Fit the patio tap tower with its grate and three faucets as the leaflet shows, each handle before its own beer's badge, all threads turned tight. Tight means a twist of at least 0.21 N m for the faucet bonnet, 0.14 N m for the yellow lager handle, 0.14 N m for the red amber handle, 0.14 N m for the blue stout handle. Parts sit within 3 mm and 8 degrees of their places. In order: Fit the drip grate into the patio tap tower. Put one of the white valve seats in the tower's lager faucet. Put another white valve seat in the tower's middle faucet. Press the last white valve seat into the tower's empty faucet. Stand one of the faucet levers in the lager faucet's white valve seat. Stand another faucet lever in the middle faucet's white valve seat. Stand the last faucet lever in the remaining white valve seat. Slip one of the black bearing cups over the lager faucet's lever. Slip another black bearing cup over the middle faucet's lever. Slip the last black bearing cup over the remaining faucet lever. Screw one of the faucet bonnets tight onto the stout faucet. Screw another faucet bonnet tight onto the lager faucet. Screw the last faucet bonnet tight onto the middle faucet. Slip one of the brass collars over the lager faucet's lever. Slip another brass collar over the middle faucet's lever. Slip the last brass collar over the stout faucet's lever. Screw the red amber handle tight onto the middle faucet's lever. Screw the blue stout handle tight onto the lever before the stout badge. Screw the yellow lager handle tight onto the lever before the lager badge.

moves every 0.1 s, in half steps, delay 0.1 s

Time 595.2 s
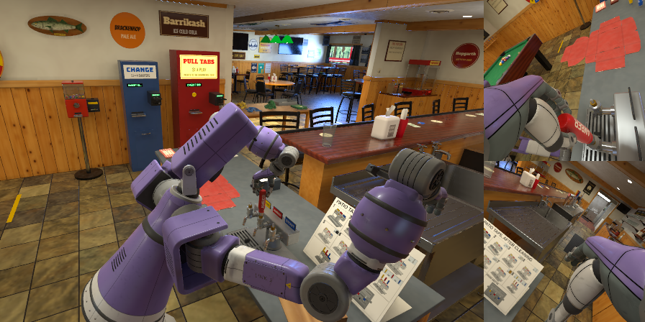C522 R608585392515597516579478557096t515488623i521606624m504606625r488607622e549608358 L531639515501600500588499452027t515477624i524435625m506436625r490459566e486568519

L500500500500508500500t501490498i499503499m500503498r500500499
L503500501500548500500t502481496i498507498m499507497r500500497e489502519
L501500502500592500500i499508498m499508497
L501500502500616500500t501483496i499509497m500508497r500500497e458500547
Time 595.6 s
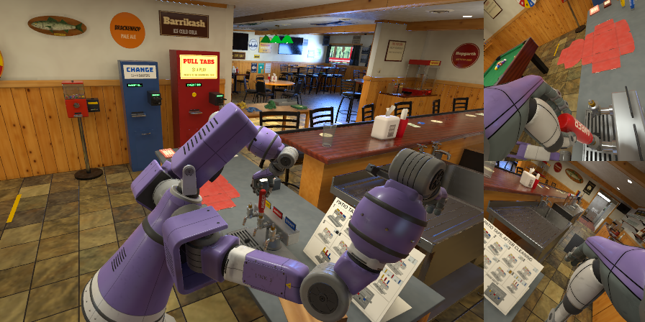C522 R608585392515597516579478557096t515488623i521606624m504606625r488607622e549608358 L531639515501600500581500441024t515475624i523435625m506437625r490459564e485568520

L503500501500624500500t501482495i499510497m500509496r500500497e450510562
L504502500500626500500t501479493i498511496m500510495e441526577
L504502500500624500500t501478493i498512496m499511495r500500497e435542586
L504500498500624500500e428566594
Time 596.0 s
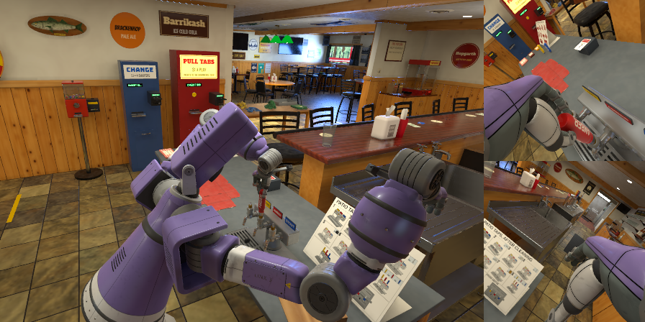C522 R608585392515597516579478557096t515488623i521606624m504606625r488607622e549608358 L531639516500600500509500400022t515474624i524436625m506437625r490459560e475569532

L505500497498622501500r500499497e420580593
L504500498497622499500
L503500496499624498500
L503500496500618500500r500499499
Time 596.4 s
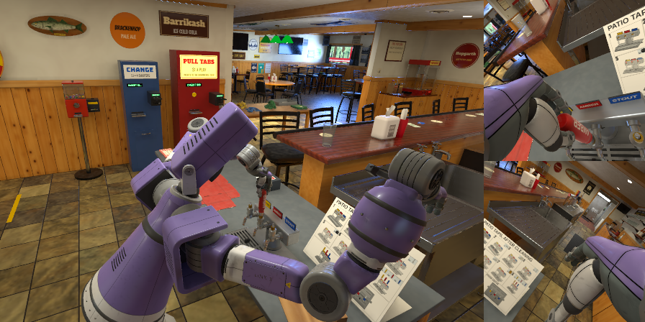C522 R608585392515597516579478557096t515488623i521606624m504606625r488607622e549608358 L532639516499600499429499429022t514474624i523436625m505437625r490459557e459584550

L502500495500616500500
L502500495498610501500
L502500495497608499500
L502500495499604498500
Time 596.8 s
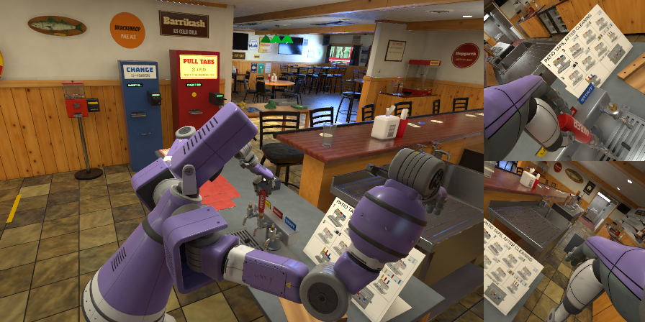C522 R608585392515597516579478557096t515488623i521606624m504606625r488607622e549608357 L532639516499600500400499493022t513474624i523436625m505437625r490458556e445595557

L499500494500610500500e530554508
L499500494499616503500
L499502494499620503500
L497500495498622501500
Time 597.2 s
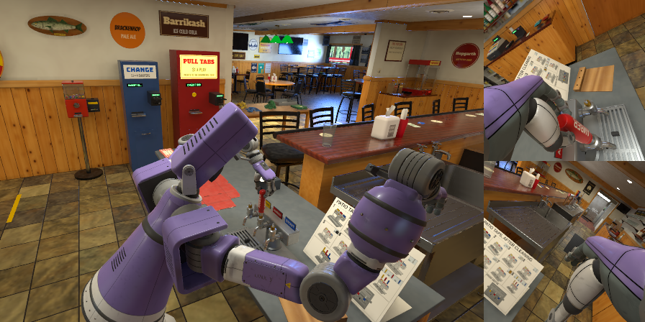C522 R608585392515597516579478557096t515488623i521606624m504606625r488607622e549608358 L532639515499600501430499571022t514474624i523437625m505438624r490458556e450605559

L497500493499628503500e603510469
L497502495499626503500e606496458
L496500495501626502500
L496500495501626502500e591480445
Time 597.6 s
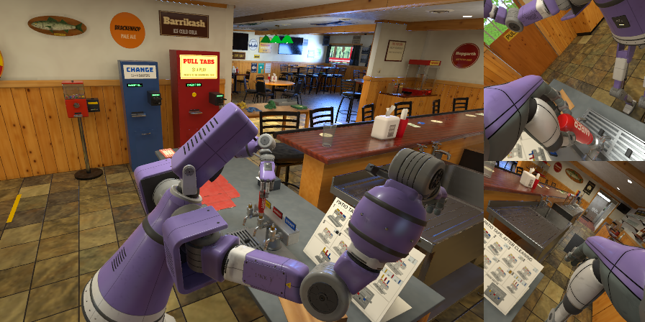C522 R608585392515597516579478557096t515488623i521606624m504606625r488607622e549608358 L532639515500600500507500600022t514474624i523437625m505438624r490458556e468607553

L496500497504618503500e576456446
L496500497504608503500e554420441
L496500497504614503500e543390428
L496500502504618503500t501477493m500509497r499499499e532388423
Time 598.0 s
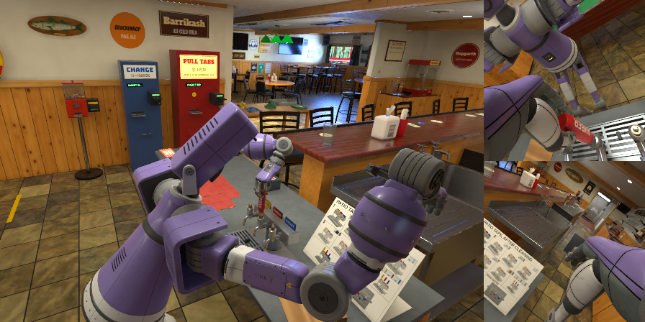C522 R608585392515597516579478557096t515488623i521606624m504606625r488607622e549608358 L531639515501600500578499562022t515475624i523437625m505439624r490458556e483599543

L496500502504608503500e520416435
L496500502504592503500e511448457
L498500501504558503500
L498500501503526501500
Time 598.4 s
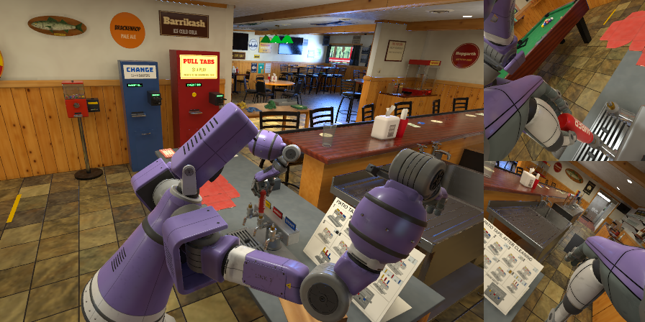C522 R608585392515597516579478557096t515488623i521606624m504606625r488607622e549608358 L531639515501600500600499493022t516474624i523436625m506439625r489457555e487582531

Lt499477493m500509496
hold
Lt499480494i499509497m500508496
Lt500492498i499504499m500503499
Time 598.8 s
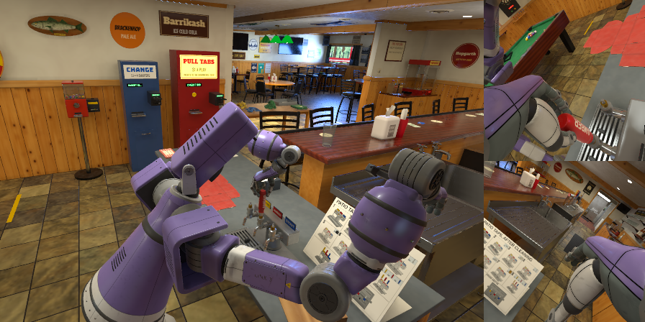C522 R608585392515597516579478557096t515488623i521606624m504606625r488607622e549608357 L531639515501600500598499482022t515474624i523437625m506439625r489457555e487581530

Lt501500500i500499500m499500500
L500500500501500502500t501501500i500499500m500499500
L500500500t501501500i500498500m500498500
Lt500502500i500498500m500498500
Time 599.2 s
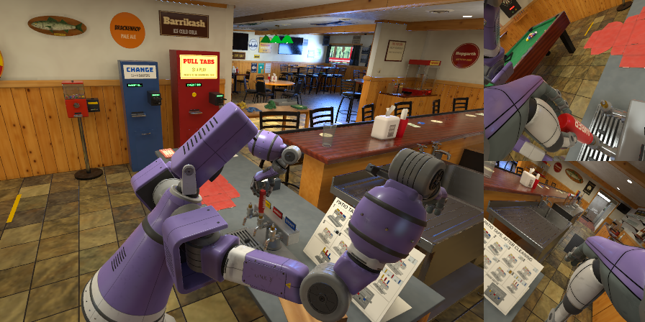C522 R608585392515597516579478557096t515488623i521606624m504606625r488607622e549608357 L531639515500600501598500482026t516477624i524435625m505437625r489457555e488581530

Lt500503500i500497500m500497500
Lt500503500
L500500500500498500500t500501500i500498500m500495500r500501503
L500500500500462500500t500498500i500498500m501495500r501503506e496500502
L499500498500416500500r501502507
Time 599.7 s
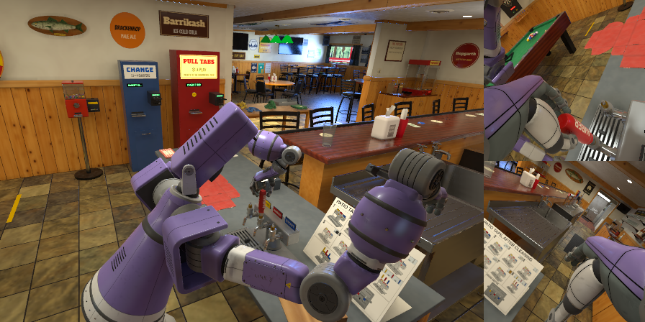C522 R608585392515597516579478557096t515488623i521606624m504606625r488607622e549608357 L531639515500600501599500484033t516479624i524431625m505432625r489457557e488581530

L502500499502388499500r501502506e480506523
L502500499500380500500i500499500r500500504e465518543
L502500499499380498500t500499500e450528562
L500500500499378498500e433538574
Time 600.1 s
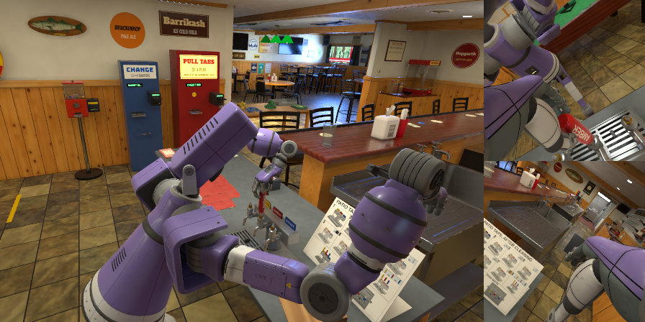C522 R608585392515597516579478557096t515488623i521606624m504606625r488607622e549608358 L531639515500600502582499557034t515478624i524430625m506429625r490460564e485583534

L500500500500378500500e419546576
L500500500497380499500
L502498499497378499500
L502498499499378498500
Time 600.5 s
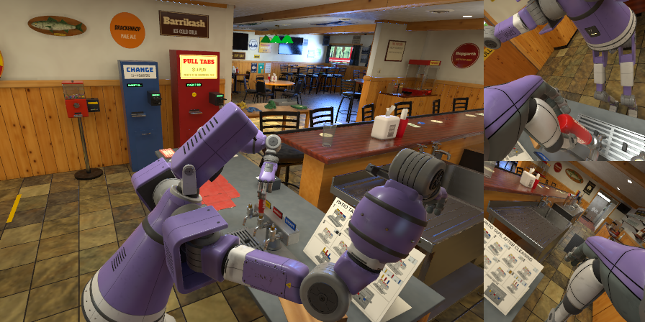C522 R608585392515597516579478557096t515488623i521606624m504606625r488607622e549608357 L532639515499600502511499599034t515478624i524429625m506429625r490459565e470590548

L502500499499378498500e398504533
L501500502499380498500t500498500
L503498501498390496500
L502498499500402496500t500499500e443460492
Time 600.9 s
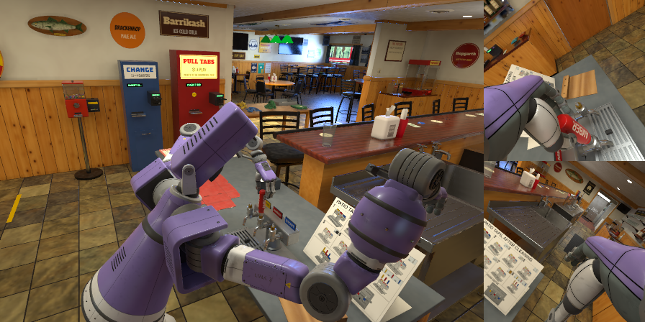C522 R608585392515597516579478557096t515488623i521606624m504606625r488607622e549608357 L532639515498600500433498574033t515477624i524429625m506429625r490459565e450590555

L500498500501412497500e462466489
L500498500502414499500e480486496
L500500500502414499500e499504503
L501500502501410497500e520514504
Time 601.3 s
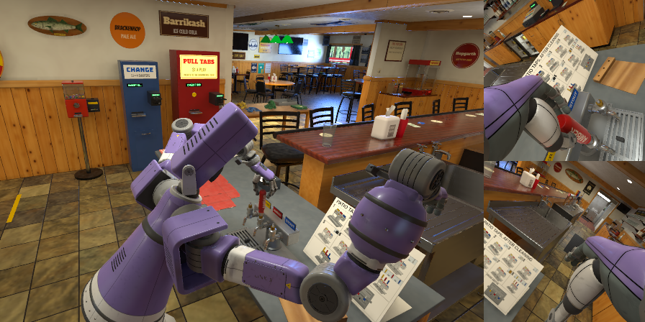C522 R608585392515597516579478557096t515488623i521606624m504606625r488607622e549608358 L532639515498600500402498520033t515477624i524429625m506429625r490459565e442585554

L501500502501402497500r500500501e546520503
L501498502499394498500e566504491
L500498500500402500500
L500498500502418499500
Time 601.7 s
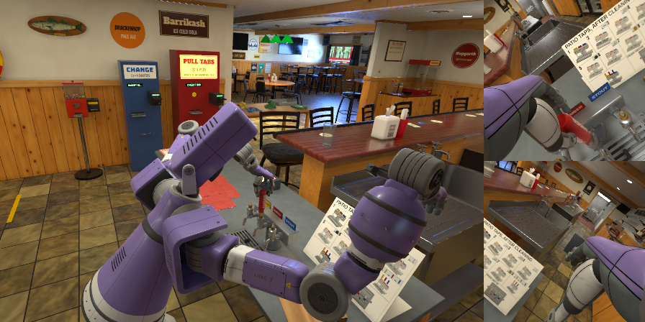C522 R608585392515597516579478557096t515488623i521606624m504606625r488607622e549608357 L532639516500600498412499453033t515477624i524429625m506429625r490459566e449587554

L500500500502452499500
hold
L498500501501498502500
hold
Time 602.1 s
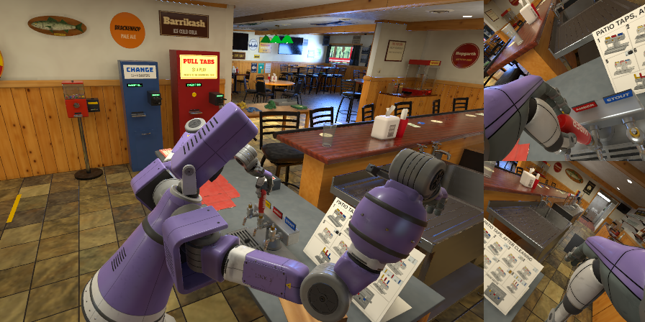C522 R608585392515597516579478557096t515488623i521606624m504606625r488607622e549608357 L532639516501600499429500430033t515477624i524429625m506429625r490459566e458583550

L500500500t500497500i500502500m500503500
Lt500496500i500504500m500505500
Lt500496500
Lt500501500i500504500m500505500
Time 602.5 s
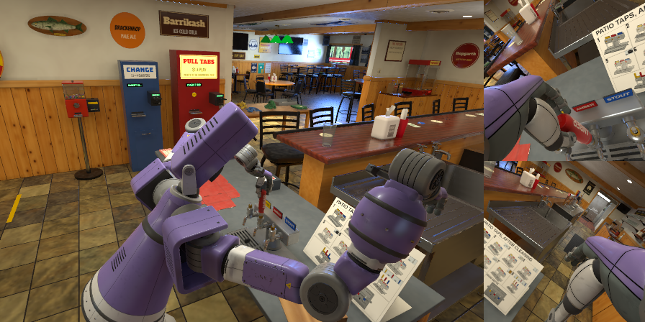C522 R608585392515597516579478557096t515488623i521606624m504606625r488607622e549608357 L532639516500600499429500430028t515475624i524432625m506433625r490459566e458583550

Li500504500m500505500
Lm500499500
Li500504500m500499500
Lt501494499i500501500m500504499
L499500498500512500500t501485497i499505498m500509497r500500498
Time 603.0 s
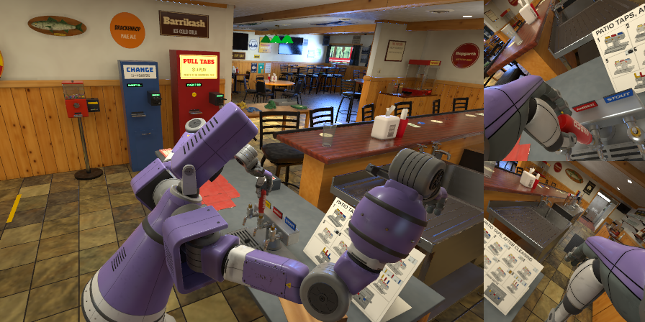C522 R608585392515597516579478557096t515488623i521606624m504606625r488607622e549608357 L532639516500600499429500430027t515477624i524436625m506434625r490459566e458583550

L501502497500552500500t501485497i499506498r500500497
L501502497498594501500t501484496i499508498m499509497e430544535
L501500497498610501500t501484496i499508498r500500497
L501500497500610500500t502480494i498510497m499511496r500500497
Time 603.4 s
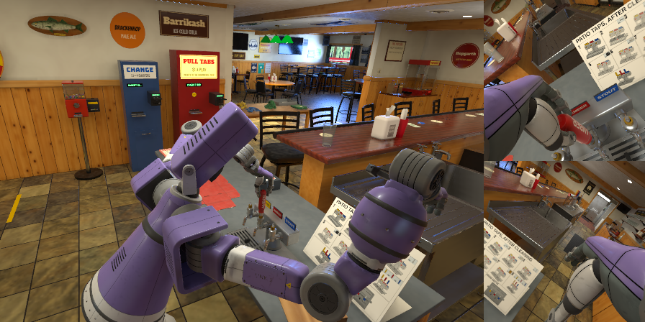C522 R608585392515597516579478557096t515488623i521606624m504606625r488607622e549608357 L532639516499600499410499457023t515474624i524436625m506436625r490459563e451588554

L501502497499606498500t502477493i498511496m500512495
L501502497499604498500t502476492r500500497
L501500497500606500500m500512495e519554511
L501500497500612500500r500499497
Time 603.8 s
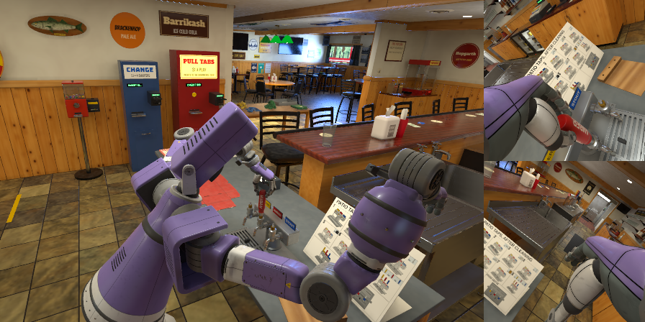C522 R608585392515597516579478557096t515488623i521606624m504606625r488607622e549608357 L532639515499600500405499531022t515474624i523437625m506437625r490459560e444597558

L500502496498618501500
L498500496498622501500
L498500496500624500500t501476492r500499499
L498502496501626502500e603502464
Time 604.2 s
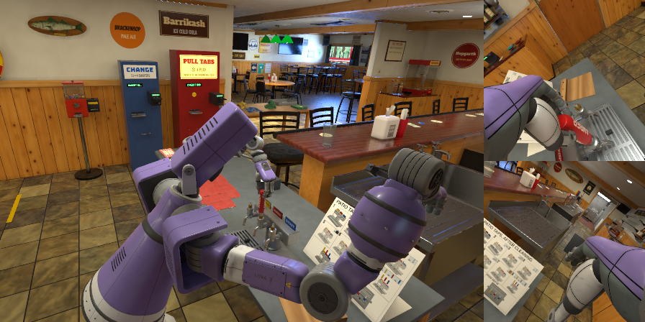C522 R608585392515597516579478557096t515488623i521606624m504606625r488607622e549608358 L532639515499600500455499589022t516474624i523437625m506437625r490458557e455605557

L498502496501626502500
L498500496501628502500e605490446
L498500496501620502500t498476492r500499499e587482445
L496500497504604503500e563460450
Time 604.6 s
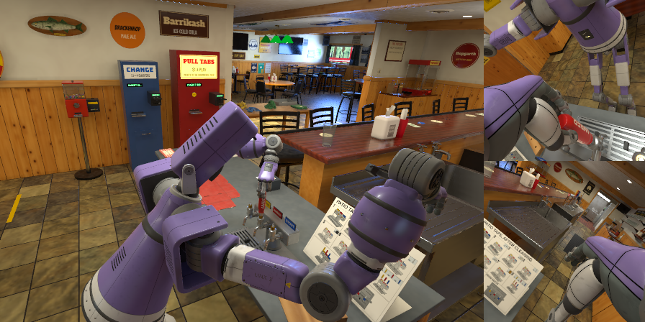C522 R608585392515597516579478557096t515488623i521606624m504606625r488607622e549608357 L531639515501600500539500592022t519474624i523437625m506438625r490457556e475606549

Re498500496 L496500500504578503500t492476492m500508496e537444458
L496500500503542501500
L496500500503516501500t488476492
Lt486476492
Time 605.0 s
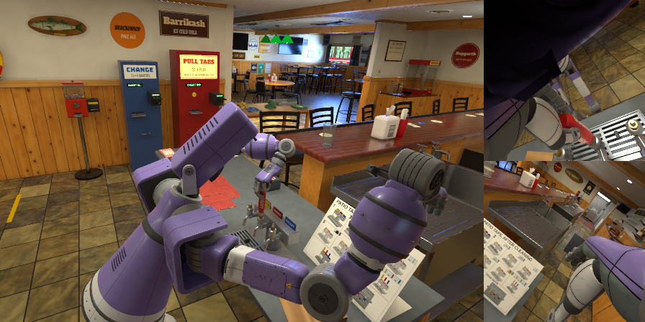C522 R608585392515597516579478557096t515488623i521606624m504606625r488607622e549608357 L531639515500600500581500558021t524474624i523437625m505440624r490456555e484598542

hold
Lt485481494i500506499m501505498
L499500498t487486496i500504499m501503499
L499500498503504501500t488489497i500502499m501502499
Lt489491498i500501500m501502500
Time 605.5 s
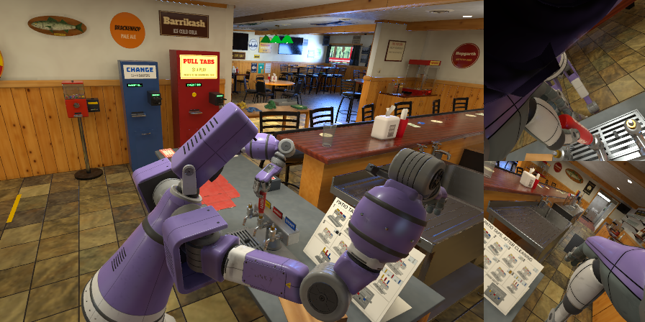C522 R608585392515597516579478557096t515488623i521606624m504606625r488607622e549608357 L531639515500600500582500557022t522474624i524437625m506438625r490456555e484598542

L500500496503488501500t490493499m501502500e498494501
L500500496503452501500t491494499i500501500m500501500
L501500497503426501500r500501501e458496529
L499500498501422502500t496494498i500500499m500501499r500501502
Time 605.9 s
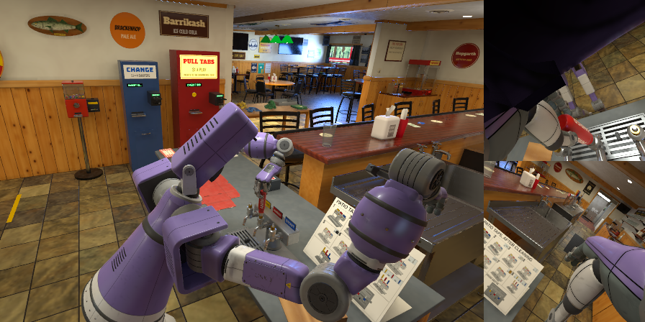C522 R608585392515597516579478557096t515488623i521606624m504606625r488607622e549608357 L531639515500600501574499567024t517476625i524437625m507437625r490456555e482597543

L501500497501440502500
L501500497500468500500i499500500r500501502
Lt502494499r500501502
hold
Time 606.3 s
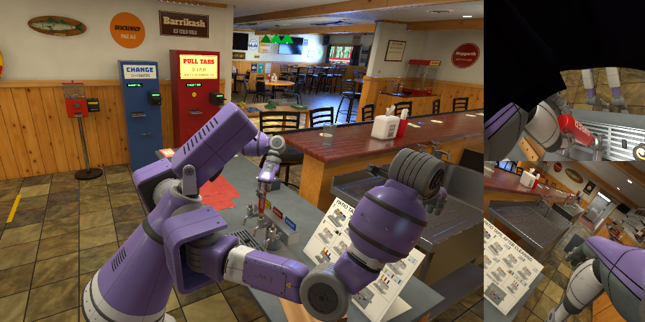C522 R608585392515597516579478557096t515488623i521606624m504606625r488607622e549608357 L532639515499600501540500592025t512477624i524436625m507437625r490458558e475598548

Li500501500
Lt501497500m499500500
Lt500499500i500500499m500500501
Lt500501500i500499500m500499500
Lt500501500i500498500m501498500
L498494501t500502500i500497501m500497500
L498476501t500502500i500496500m500497500
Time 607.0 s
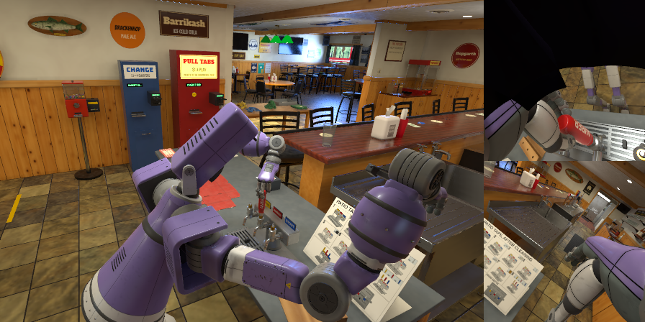C522 R608585392515597516579478557096t515488623i521606624m504606625r488607622e549608357 L531639515499600501540500592029t512479624i524435625m507436625r490458559e474598548

L500460500t501507500i500491500m500489500r500501502e503476492
L500452500t502506500i500490500m500489500r500501504
L500462500t503503500m500491500r500501505
L500478500r500500504
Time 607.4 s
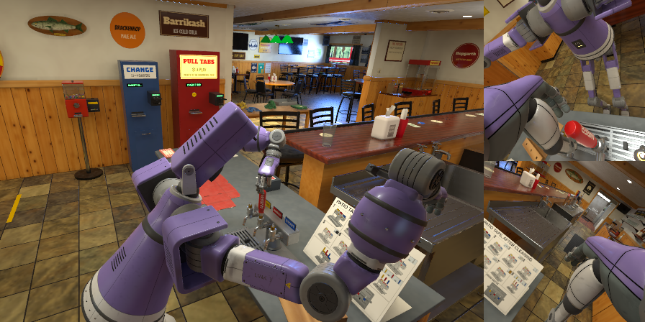C522 R608585392515597516579478557096t515488623i521606624m504606625r488607622e549607357 L531633515500600501540499592043t513484624i524427625m507426625r490459561e474594547

Lt501499500r500500503
hold
L500500500
L499496503500494500500
L495484509500480500500
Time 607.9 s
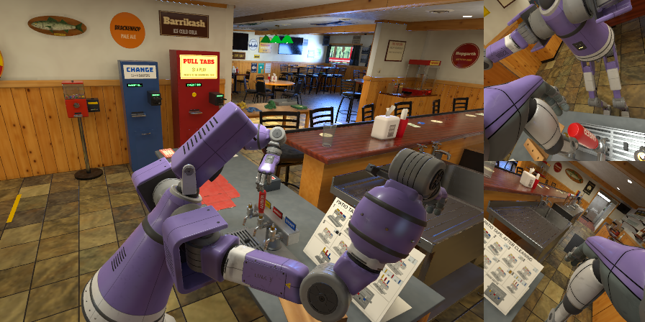C522 R608585392515597516579478557096t515488623i521606624m504606625r488607622e549608357 L531630515499600501540499592046t515484624i524423625m507423625r490460566e475593546

L489472519500460500500
L483466530500438500500e432480526
L481466535500426500500
L480466538499420498500
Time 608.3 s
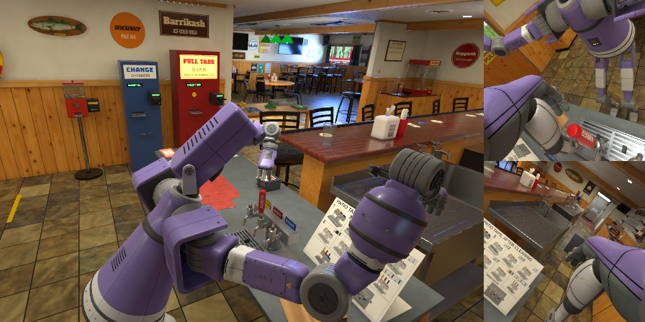C522 R608585392515597516579478557096t515488623i521606624m504606625r488607622e549608357 L530626517499600501522499598046t515484624i524423625m507423625r490460566e467591550

L481468535499420498500
L480470538500416500500
L480472538500418500500e422512517
L480474538500418500500e427520515
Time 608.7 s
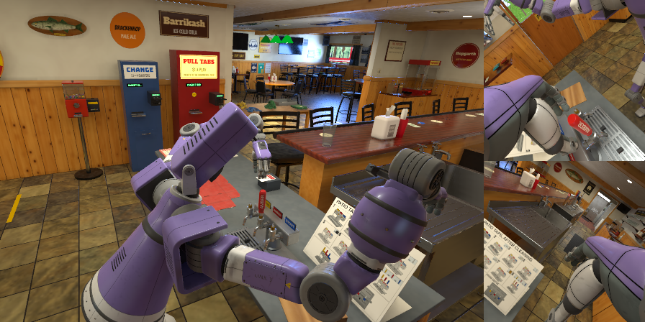C522 R608585392515597516579478557096t515488623i521606624m504606625r488607622e549608357 L526619526499600501459499591046t515484624i523423625m507423625r490460566e449590555

L480474538499420498500e436518510
L481474535500420500500e445516506
L480472536500416500500e453516504
L480476536500416500500e464516504
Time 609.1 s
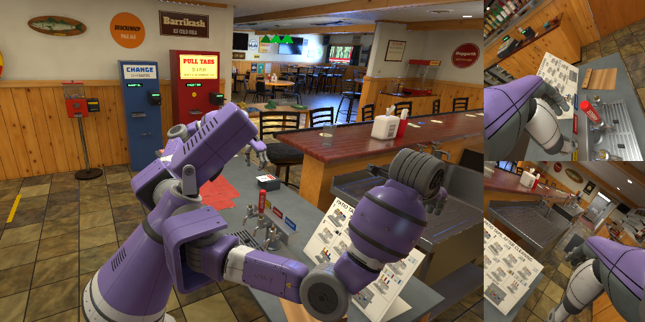C522 R608585392515597516579478557096t515488623i521606624m504606625r488607622e549608357 L522613533499600500416499554046t515484624i523423625m507423625r490460566e436593557

L480476538500416500500e470508501
L480478538500418500500e487504500
L482476537500418500500e496502500
L481478535500420500500e506496499
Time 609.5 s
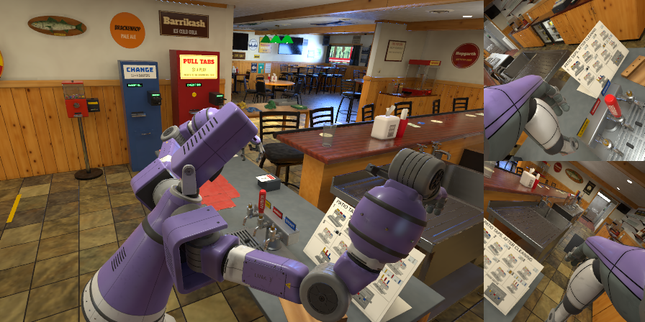C522 R608585392515597516579478557096t515488623i521606624m504606625r488607622e549608357 L517608541500600500400500498046t515484624i523423625m507423625r490460566e430595557

L481478535502420499500
L481480535501418502500
L481480535501418502500
L482482537501416502500
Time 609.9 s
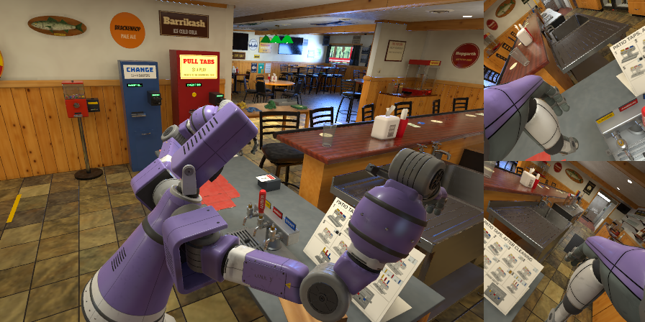C522 R608585392515597516579478557096t515488623i521606624m504606625r488607622e549608357 L514604549501600500417500444046t515484624i523423625m507423625r490460566e431594557

L482484537501416502500e528466489
L481488535501420502500e529464486
L482490533501428502500e518456482
L486500527501442502500e508456480
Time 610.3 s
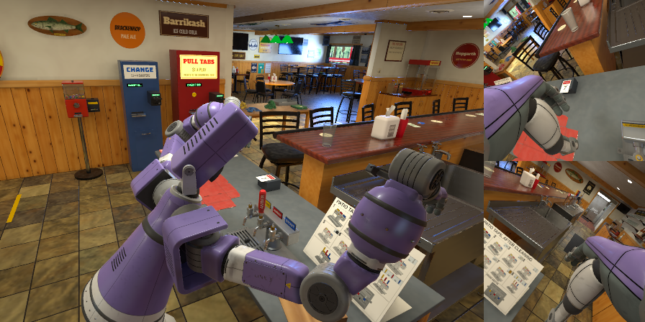C522 R608585392515597516579478557096t515488623i521606624m504606625r488607622e549608357 L510600556501600500461500408046t515484624i523423625m507423625r490460566e437588555

L491504518501460502500e500462482
hold
hold
hold
